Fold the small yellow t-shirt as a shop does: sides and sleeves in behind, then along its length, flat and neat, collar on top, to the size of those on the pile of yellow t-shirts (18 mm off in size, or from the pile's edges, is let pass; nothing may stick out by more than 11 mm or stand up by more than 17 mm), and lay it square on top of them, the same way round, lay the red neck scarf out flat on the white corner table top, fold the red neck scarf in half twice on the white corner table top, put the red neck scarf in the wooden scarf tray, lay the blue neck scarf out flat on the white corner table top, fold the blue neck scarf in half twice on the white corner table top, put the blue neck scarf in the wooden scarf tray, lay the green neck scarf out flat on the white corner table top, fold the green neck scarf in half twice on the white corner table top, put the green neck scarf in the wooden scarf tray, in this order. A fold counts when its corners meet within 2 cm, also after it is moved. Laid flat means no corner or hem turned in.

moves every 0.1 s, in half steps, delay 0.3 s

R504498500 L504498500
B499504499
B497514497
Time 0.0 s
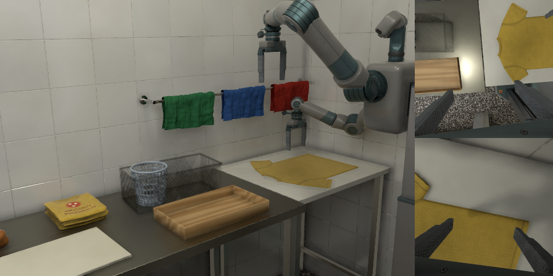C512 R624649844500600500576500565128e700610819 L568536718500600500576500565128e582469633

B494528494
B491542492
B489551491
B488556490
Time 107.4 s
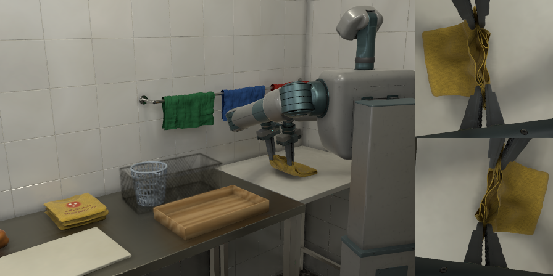C512 R598645751511598515579483559006e676574732 L580646779517598506421517442008e530574699

hold
R502498498
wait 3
R508490503 L502490500
R517482507498500502500 L502482502
R521472510 L506474503498500502500
R521468510498500504500 L510470505
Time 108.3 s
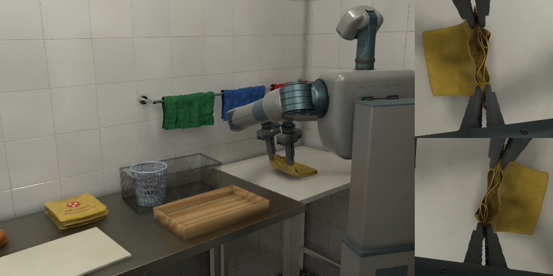C512 R599645751511598515579482559006e676574732 L580646779517598506421517442008e531574699

R519464510 L517466509498500504500
R519460508498500504500 L517462511498500504500
R519456510 L519458510498500504500
R521454510496502502500 L519456510
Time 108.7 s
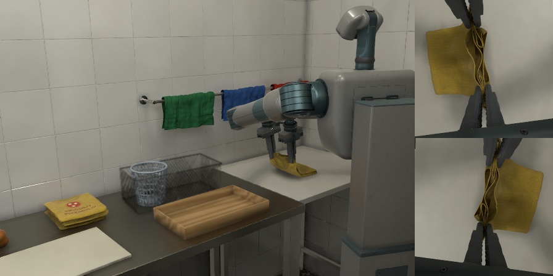C512 R601642753510599514579484559006e679572732 L581643780516599505421516441008e532572700

R519450510 L521452510496500502500e536464523
R519448510496500502500 L519450510
R519446510 L519446510496500504500
R519444512498500504500e521468508 L519446508
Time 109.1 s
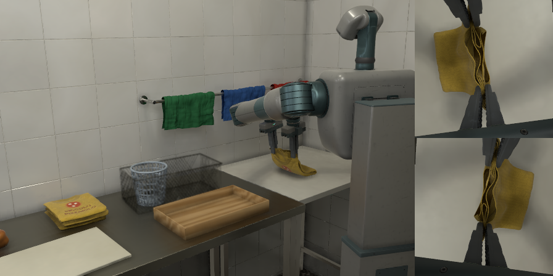C512 R604635755508599513580486559006e683569734 L583637782514599504420514441008e535569702

R517440509e519464508 L519442508498500504500
R517440509498500502500 L515440507
R514436505498500502500 L512438505498498502500
R512434505498498502500 L510434503498498502500
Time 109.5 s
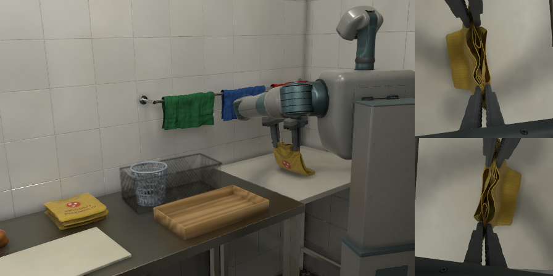C512 R607627757507599511580488559006e686565735 L586629784513599503420512441008e540563706

R512428503498496502500 L508428499498496502500
R514424503498494502500e513442509 L510424497498494502500
R518422498498492502500e521432508 L509420491500492502500
R520420498500488502500e521432506 L511422487500488502500
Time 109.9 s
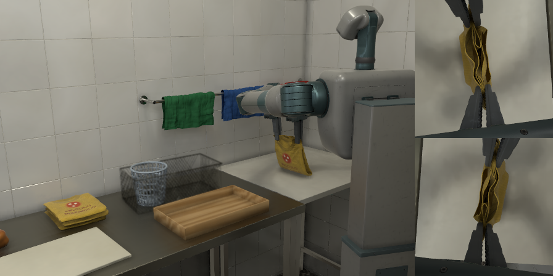C512 R609618758505599510580490559006e689559736 L588620786512599502420510440008e543557708

R522426496500486500500e518442504 L509424485500486502500
R522432494500484500500 L506432481498484502500
R521446492498484500500 L504446480498484500500e498476500
R519454492498482500500e520464500 L504454478498482500500e492476497
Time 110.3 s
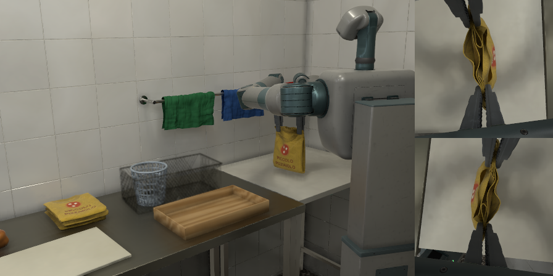C512 R612606759503599510577491563006e692550738 L590608786510599502423509437008e543550709

R519464490500480500500e522464500 L504464474500480500500
R519472486500480500500e522464498 L501470468500480500500
R519474484500478500500 L501474464500478500500
R519476482500476500500 L500476458500476498500
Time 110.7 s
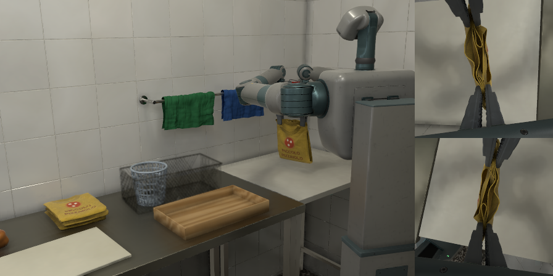C512 R615596758502599510571491570006e696542738 L591598783510600502429509430008e542546708

R520478480500474498500 L500476456500474498500
R520478480502472498500 L500478452502472498500
R520478476502470498500 L502480448502472498500
R518480474502470500500 L501482442502470498500
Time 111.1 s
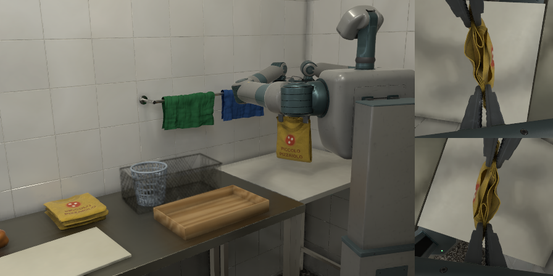C512 R618592756501599510562491578006e700537738 L591594778509600504438509422008e537544707

R518482474502468500500 L501482440500468498500
R518484472502468500500 L501482438500468498500
R516484473502466500500 L501484436502466498500
R516486473504466500500 L500486434502466498500
